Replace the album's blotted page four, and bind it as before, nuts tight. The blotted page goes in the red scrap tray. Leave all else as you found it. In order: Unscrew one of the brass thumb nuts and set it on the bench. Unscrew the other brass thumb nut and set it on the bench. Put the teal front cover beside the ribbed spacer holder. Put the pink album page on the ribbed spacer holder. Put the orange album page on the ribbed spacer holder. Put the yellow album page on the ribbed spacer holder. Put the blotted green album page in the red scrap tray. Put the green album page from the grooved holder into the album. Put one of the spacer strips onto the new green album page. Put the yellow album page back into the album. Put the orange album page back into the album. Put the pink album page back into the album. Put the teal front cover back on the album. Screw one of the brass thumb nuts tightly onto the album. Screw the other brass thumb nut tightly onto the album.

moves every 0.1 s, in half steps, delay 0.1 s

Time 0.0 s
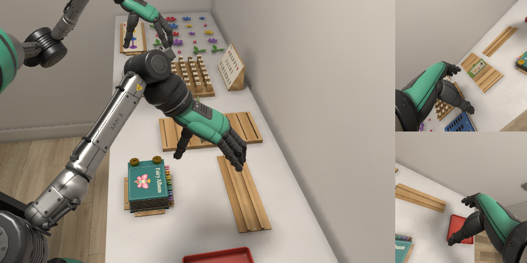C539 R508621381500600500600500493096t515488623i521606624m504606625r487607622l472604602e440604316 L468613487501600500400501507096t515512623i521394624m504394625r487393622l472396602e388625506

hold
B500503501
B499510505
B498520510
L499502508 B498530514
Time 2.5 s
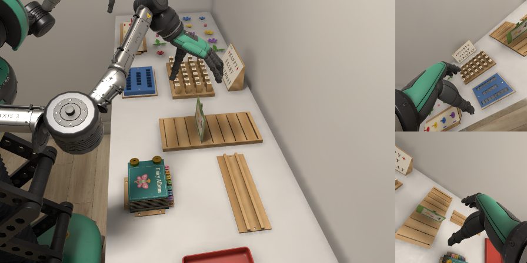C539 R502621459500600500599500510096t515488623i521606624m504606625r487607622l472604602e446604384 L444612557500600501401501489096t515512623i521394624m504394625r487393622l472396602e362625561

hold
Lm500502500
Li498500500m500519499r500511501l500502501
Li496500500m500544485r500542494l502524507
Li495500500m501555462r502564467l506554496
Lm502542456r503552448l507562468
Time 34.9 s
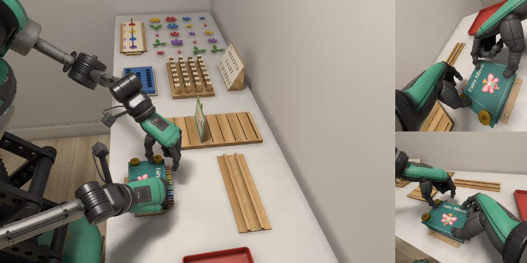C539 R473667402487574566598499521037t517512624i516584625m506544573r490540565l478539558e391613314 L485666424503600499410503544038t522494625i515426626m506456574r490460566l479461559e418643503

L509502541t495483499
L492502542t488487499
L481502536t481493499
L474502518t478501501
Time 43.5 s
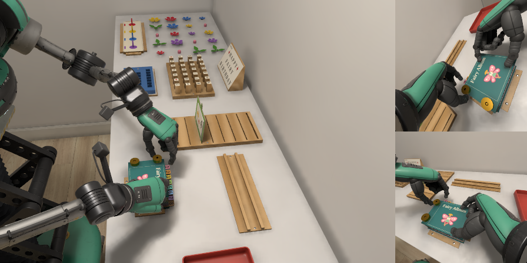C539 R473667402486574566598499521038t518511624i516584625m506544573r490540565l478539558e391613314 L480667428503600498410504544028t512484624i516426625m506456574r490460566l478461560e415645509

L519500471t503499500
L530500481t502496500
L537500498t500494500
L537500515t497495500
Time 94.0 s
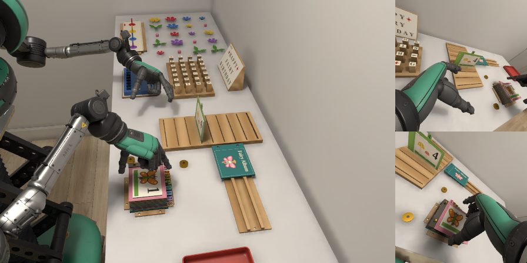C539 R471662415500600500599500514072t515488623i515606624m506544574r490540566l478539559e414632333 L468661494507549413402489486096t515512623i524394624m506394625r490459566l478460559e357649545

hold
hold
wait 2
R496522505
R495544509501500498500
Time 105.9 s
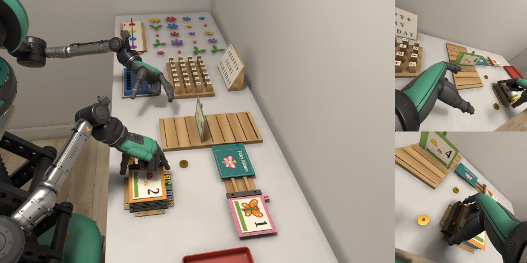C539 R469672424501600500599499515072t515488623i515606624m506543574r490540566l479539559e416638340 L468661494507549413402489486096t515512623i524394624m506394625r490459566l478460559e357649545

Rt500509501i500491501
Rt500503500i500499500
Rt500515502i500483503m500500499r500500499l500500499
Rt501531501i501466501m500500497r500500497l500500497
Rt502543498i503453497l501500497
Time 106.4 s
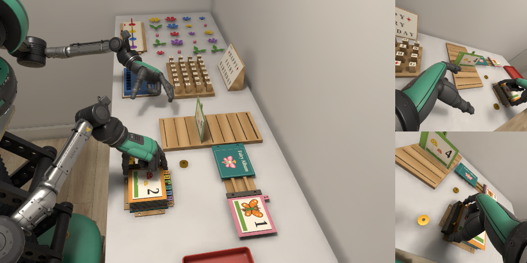C539 R469672424501600500599499515059t515497624i515599625m506543573r490540566l479539559e416638340 L468661494507549413402489486096t515512623i524394624m506394625r490459566l478460559e357649545

Ri503454497m500500497r500500497
Rt502543497i503454496m500500497r500500497l501501497
Rm500500497
R498496499m500500497r500500497
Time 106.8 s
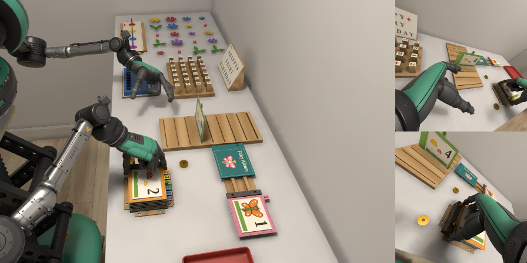C539 R469672424501600500599499515058t515497625i516598625m506543569r490540562l479539555e416638340 L468661494507549413402488486096t515512623i524394624m506394625r490459566l478460559e357649545

R498490499m500500497r500500497l500500498
R500488500
Ri502455496m500500497r500501498l500501498
hold
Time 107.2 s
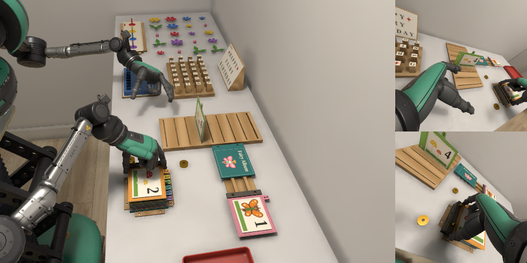C539 R469671423501600500599499515058t516497625i516597625m506543566r490540559l479540553e416638340 L468661494507549413402488486096t515512623i524394624m506394625r490459566l478460559e357649545

hold
R498492499m500501498r499501499l500501499
R498486499
R498482499
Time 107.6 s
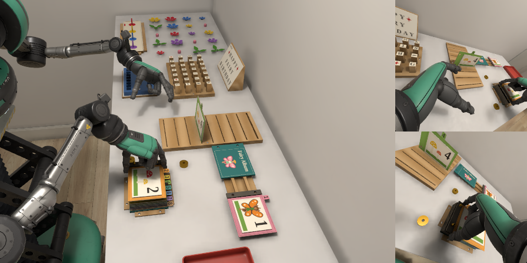C539 R469670424501600500599499516058t516497625i514597625m506544563r490541557l479541551e416637340 L468661494507549413402488486096t515512623i524394624m506394625r490459566l478460559e357649545

R500484500t501544497m500501500r500501499
R500490500
hold
hold
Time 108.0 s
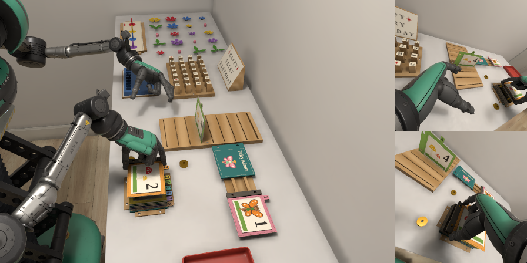C539 R469667424501600500599499515059t516497625i514597625m506545563r490542556l478542551e417637340 L468661494507549413402488486096t515512623i524394624m506394625r490459566l478460559e357649545

hold
R498492499t500544496r500501499
R500486500
R500484500
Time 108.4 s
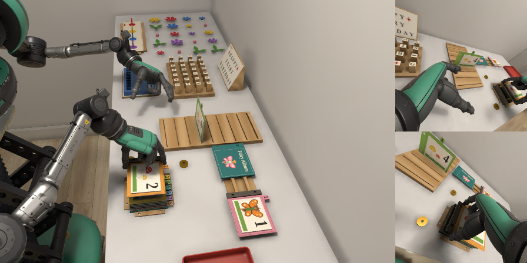C539 R469666424501600500599499515059t515497625i514597625m506545563r490543556l478542551e417637340 L468661494507549413402489486096t515512623i524394624m506394625r490459566l478460559e357649545

R498486499
hold
hold
hold
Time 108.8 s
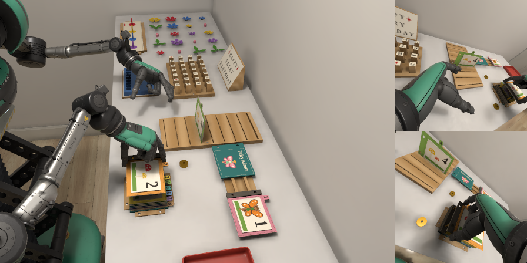C539 R469664423501600500599499515059t514497625i514597625m506545563r490543556l478542551e418636340 L468661494507549413402489486096t515512623i524394624m506394625r490459566l478460559e357649545

R529494489e508488496
R560492479e512482496
R583494470498500499500e515482501
R595498466
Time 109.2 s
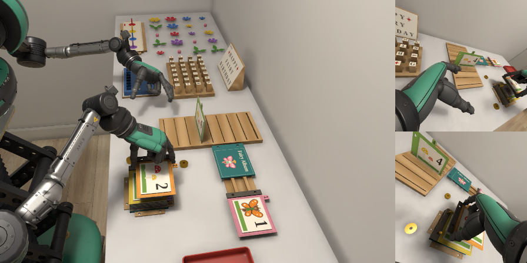C539 R480663420501600499599499515059t514497625i514597625m506545563r490543556l478542551e420633340 L468661494507549413402489485096t515512623i524394624m506394625r490459566l478460559e357649545

R600504463496500499500
R600508463
R600508463
R600510463497500497500
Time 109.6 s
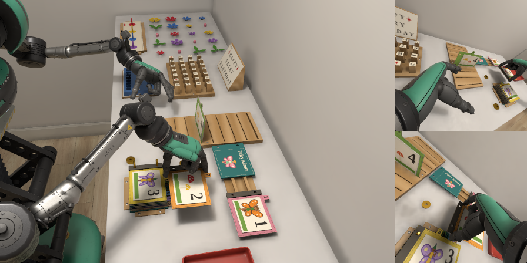C539 R502664412501600497599499515059t514497625i514597625m506545563r490543556l478542551e424632344 L468661494507549413402489485096t515512623i524394624m506394625r490459566l478460559e357649545

R599510465
R599510465497500497500
R599512465496500499500e535480538
R595514466496498499500
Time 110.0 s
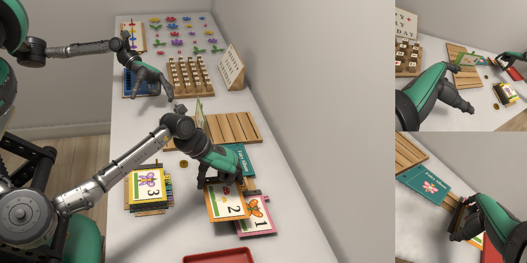C539 R523667404501600495599499516059t514497625i514597625m506545563r490543556l478542551e431629351 L468661494507549413402489485096t515512623i524394624m506394625r490459566l478460559e357649545

R575528474
R548544483499500497500
R522544491
R508532496
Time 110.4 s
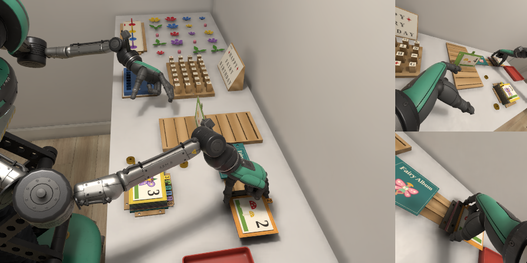C539 R535674400502600494599499516059t514497625i514597625m506545563r490543556l478542551e435628359 L468661494507549413402488485096t515512623i524394624m506394625r490459566l478460559e357649545

R500518500499500497500
Rt500533500i503466500
Rt500511502i501489502
Rt501500500i500501500
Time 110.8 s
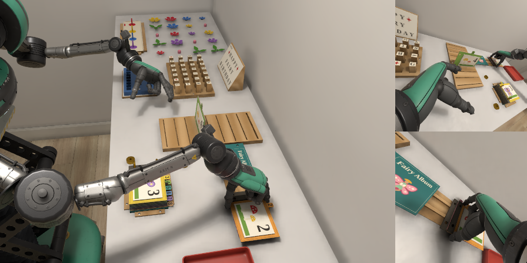C539 R535676400503600494599498516060t514496624i515597625m506545563r490543556l478542551e435629359 L468661494507549413402489486096t515512623i524394624m506394625r490459566l478460559e357649545

Rt501499500
Rt501499500i500502500
Rt500499500i500502500
R500500500t500496499i500505499m500499502r500499501l500499501
Rt501494499i501506498m500499505r500499502l501498503
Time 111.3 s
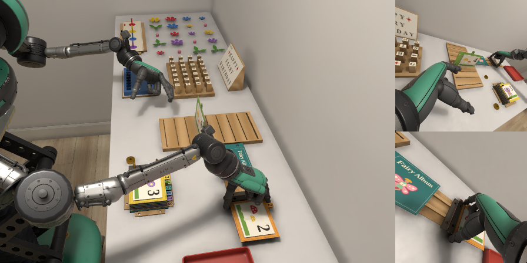C539 R535676400503600494599498516065t514493624i514601625m506545563r490543556l478542551e435629359 L468661494507549413402489486096t515512623i524394624m506394625r490459566l478460559e357649545

Rm500498507r500498506l500498505
Ri501502500m500499507r500499504
Rm500500506
Rr500498503l501500502
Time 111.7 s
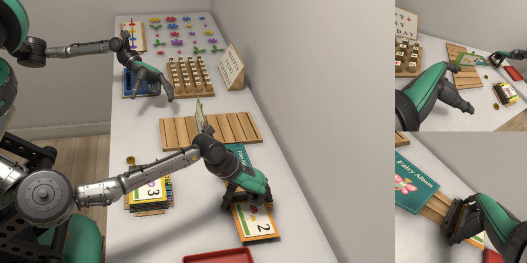C539 R535676400503600494599498516072t515488623i515607623m506543571r490541561l478539556e435629359 L468661494507549413402489486096t515512623i524394624m506394625r490459566l478460559e357649545

Rr500498503
Rm500500501r500499503
Rl500500502
Rr500501501
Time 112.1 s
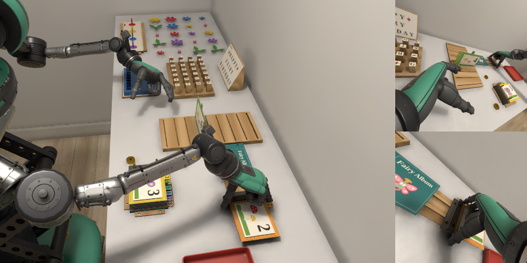C539 R535676400503600494599498516072t515488623i515606623m506544574r490539564l479539558e435629359 L468661494507549413402489486096t515512623i524394624m506394625r490459566l478460559e357649545

Rr500501501l500500502
Rr500501501
Rr500500501
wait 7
R500472500
R497442501
R484426503
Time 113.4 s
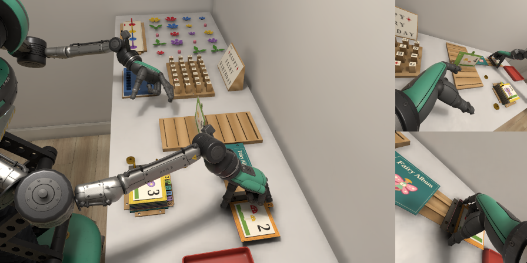C539 R535673400503600494599498516072t515488623i515606623m506543574r490540566l479539560e435627358 L468661494507549413402488486096t515512623i524394624m506394625r490459566l478460559e357649545

R463428508
R435454515502500501500
R412484520504500501500e466508447
R402500520503502503500
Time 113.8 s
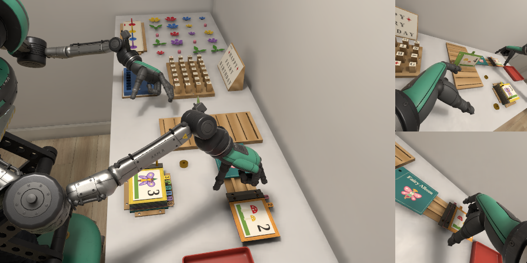C539 R525661402503600495599498516072t515488623i515606623m506543574r490540566l479539560e431627349 L468661494507549413402488486096t515512623i524394624m506394625r490459566l478460559e357649545

R399502521503502503500
R398504523503500503500
R400502524503500503500
R400502524503500503500
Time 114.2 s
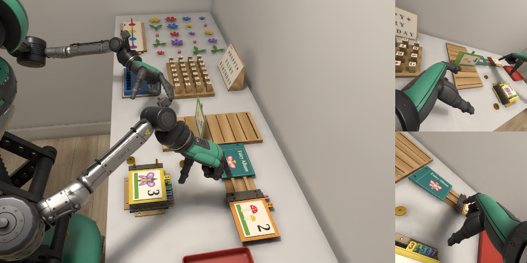C539 R506661406503600496599498515072t515488623i515606623m506543574r490540566l479539560e424629342 L468661494507549413402489486096t515512623i524394624m506394625r490459566l478460559e357649545

R400502524503500503500
R400502524503500503500e473500474
R403502523503500503500
R415504519
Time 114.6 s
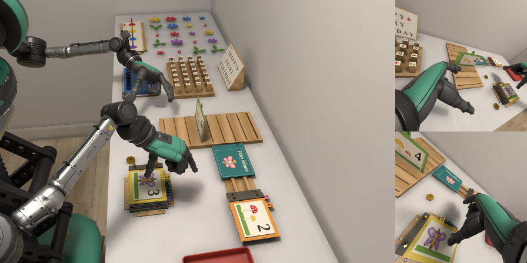C539 R482661412502600499599499515072t515488623i515606623m506543574r490540566l479539560e416630334 L468661494507549413402488486096t515512623i524394624m506394625r490459566l478460559e357649545

R433506516501500503500
R462504510
R488502504501500503500
hold
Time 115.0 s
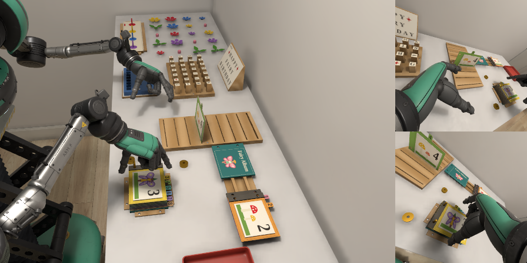C539 R470662415501600500599499515072t515488623i515606623m506543574r490540566l479539560e414631333 L468661494507549413402489486096t515512623i524394624m506394625r490459566l478460559e357649545

hold
R498518512
R496536524
R494542528500498500500
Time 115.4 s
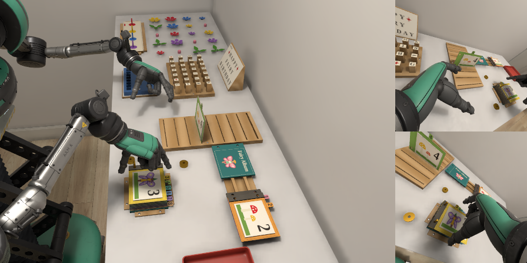C539 R470665417500600500599500515072t515488623i515606623m506543574r490540566l479539560e414633335 L468661494507549413402489486096t515512623i524394624m506394625r490459566l478460559e357649545

R494540523
R496532511
R499522504
R500510500
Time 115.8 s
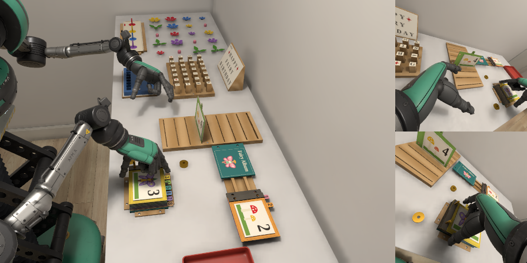C539 R469672420500600500599500516072t515488623i515606623m506543574r490540566l479539560e414636337 L468661494507549413402488486096t515512623i524394624m506394625r490459566l478460559e357649545

hold
hold
Rt500503501i500492502
Rt500508501i500489502
Rt500511501
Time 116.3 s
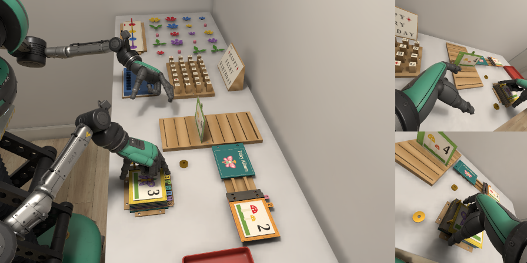C539 R469673420500600500599500516069t515489623i515602625m506543574r490540566l479539560e414637337 L468661494507549413402489486096t515512623i524394624m506394625r490459566l478460559e357649545

Rt500503501i500495502
Rt500512503i501482503m500500498r500501498l500500498
Rt501528503i502465501m500500497r500500497
Rt501540501i502455498m500500497l501500497
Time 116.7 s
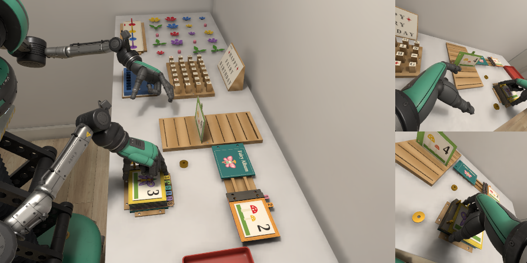C539 R470673420501600500599499516061t515495625i515598626m506544573r490540565l479539559e414637337 L468661494507549413402488486096t515512623i524394624m506394625r490459566l478460559e357649545

Ri502457498m500500497r500500497
R496500501t501542500i503457496m500500497r500500497l501501498
R496496499m500500497l500500498
R496490499m500500497r500500497l500500498
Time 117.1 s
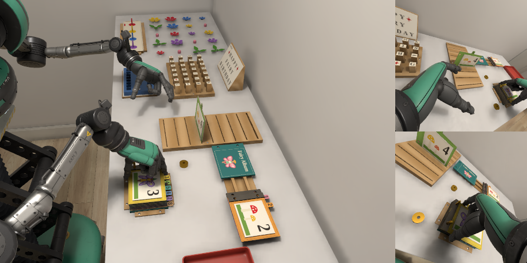C539 R470673421500600500599500516059t515496625i515596626m506544569r491540561l479540556e414637337 L468661494507549413402488486096t515512623i524394624m506394625r490459566l478460559e357649545

Rm500500497l500500498
hold
R497498501m500500497r499501498l500501498
hold
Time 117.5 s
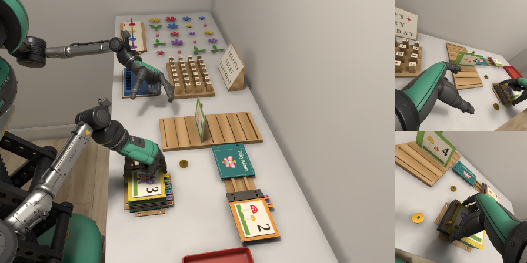C539 R470672420500600500599500516059t515496625i515596626m506544566r491540559l479540554e414637337 L468661494507549413402488486096t515512623i524394624m506394625r490459566l478460559e357649545

hold
R498502499t502543499i503457496m500501499r500501499l500501498
R498504499
R496506499
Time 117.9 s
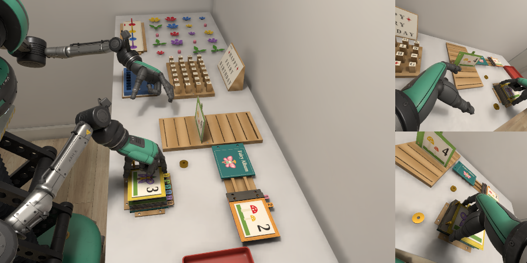C539 R470672420500600500599500516059t515496625i516596626m506544563r490541557l478541552e414637337 L468661494507549413402488486096t515512623i524394624m506394625r490459566l478460559e357649545

R496506501i502456496m500501499r500501499
hold
R497504501500500500500t501532502i501466500
Rt500511502i501488502m500499500
